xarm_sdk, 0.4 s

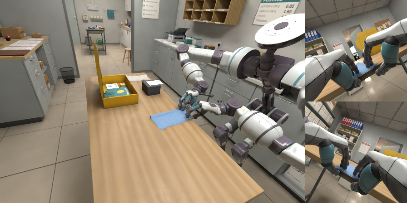R 641 -96 8, 61 31 -73, 72 16 68, 26, tips 21 31 153, 30 76 155, 6 78 155. L 646 -18 7, 60 -29 -74, -74 15 -66, 19, tips 22 -38 153, 30 -76 155, 6 -80 155. Base. Camera 1178 534 525, -37 -77 -52, -92 39 7
right.set_servo_cartesian([641.2, -96.1, 7.5, 137.1, -7.1, 109.0])
right.set_gripper_position(183)
right.move_thumb(21.1, 31.0, 153.3)
right.move_index(29.7, 75.9, 154.8)
right.move_middle(6.0, 78.1, 154.8)
left.set_servo_cartesian([645.6, -18.2, 6.9, -138.4, -7.2, -107.8])
left.set_gripper_position(136)
left.move_thumb(21.9, -38.4, 153.3)
left.move_index(29.6, -76.1, 154.7)
left.move_middle(5.7, -79.7, 154.7)
base.move(0.0, 0.0, 0.0)

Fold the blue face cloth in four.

right.set_servo_cartesian([639.7, -95.6, 10.6, 133.6, -6.7, 109.4])
right.set_gripper_position(138)
right.move_thumb(21.3, 36.4, 153.1)
right.move_index(29.7, 76.6, 154.5)
right.move_middle(6.0, 77.1, 154.8)
left.set_servo_cartesian([644.2, -17.9, 9.7, -135.5, -6.8, -108.2])
left.set_gripper_position(0)
left.move_thumb(23.6, -63.3, 145.0)
left.move_index(29.6, -58.8, 148.6)
left.move_middle(5.7, -68.9, 151.4)
base.move(0.1, 0.0, 0.0)
